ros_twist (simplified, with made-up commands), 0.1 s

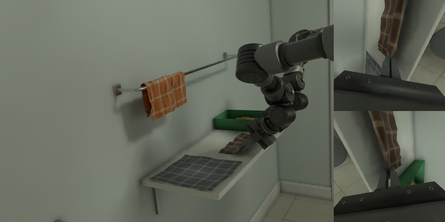R 572 -149 853, 76 0 -65, 65 0 76, 8. L 569 49 852, 76 0 -65, -65 0 -76, 2. Base. Camera 41 1253 1339, 57 -79 -23, -82 -56 -12

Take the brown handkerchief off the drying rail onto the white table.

right_twist: {linear: {x: -0.015, y: -0.007, z: -0.020}, angular: {x: 0.00, y: -0.03, z: -0.01}}
right_gripper: {position: 0.005}
left_twist: {linear: {x: -0.024, y: 0.008, z: -0.012}, angular: {x: 0.00, y: 0.00, z: 0.00}}
left_gripper: {position: 0.005}
cmd_vel: {linear: {x: 0.000, y: 0.000}, angular: {z: 0.00}}
